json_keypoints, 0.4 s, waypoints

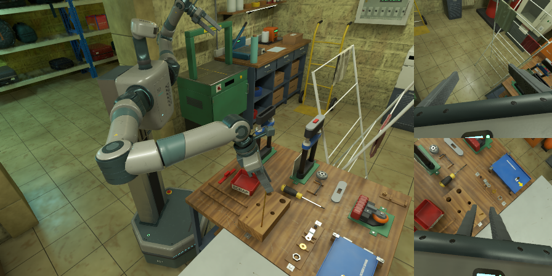R 662 -441 1106, 42 9 -90, 19 -98 -1, 32. L 301 528 1427, 74 14 -66, 46 -82 34, 128. Base. Camera 630 -1055 1709, -22 80 -56, 97 23 -7
{"right": {"points": [611.1, -451.1, 1214.8, 656.6, -415.0, 1106.5, 666.4, -466.6, 1106.2]}, "left": {"points": [212.5, 510.7, 1506.4, 335.0, 467.1, 1451.9, 266.6, 588.5, 1401.9]}, "base": [0.0, 0.0, 0.000]}

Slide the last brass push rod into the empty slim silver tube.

{"right": {"points": [610.4, -451.3, 1192.9, 656.0, -415.2, 1084.7, 665.7, -466.8, 1084.3]}, "left": {"points": [212.8, 510.5, 1506.7, 335.2, 466.8, 1452.1, 266.7, 588.1, 1402.0]}, "base": [0.0, 0.1, 0.000]}
